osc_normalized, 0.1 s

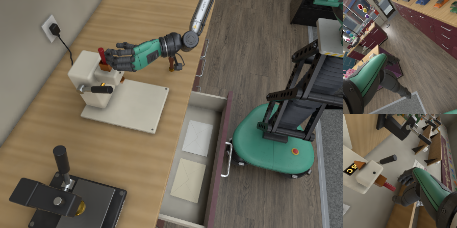R 349 -803 462, -13 -99 -1, 99 -13 -1, 46, tips 15 16 125, 21 78 126, 4 77 125, -12 78 122, -27 80 109. L 549 -8 646, 0 0 -100, -100 0 0, 96, tips 15 12 123, 21 -106 124, 4 -106 125, -13 -107 122, -28 -104 102. Camera 777 -510 937, -48 -14 -87, -25 97 -2

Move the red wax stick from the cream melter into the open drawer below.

[0.007, -0.036, -0.021, 0.000, 0.000, 0.000, 0.15, -0.001, 0.039, 0.000, 0.000, -0.026, 0.000, 0.000, -0.018, -0.002, 0.000, -0.027, 0.000, 0.000, -0.012, 0.000, 0.000, 0.000, 0.000, 0.000, 0.000, 0.000, -1.00, 0.000, 0.000, 0.000, 0.000, 0.000, 0.000, 0.000, 0.000, 0.000, 0.000, 0.000, 0.000, 0.000, 0.000, 0.000]
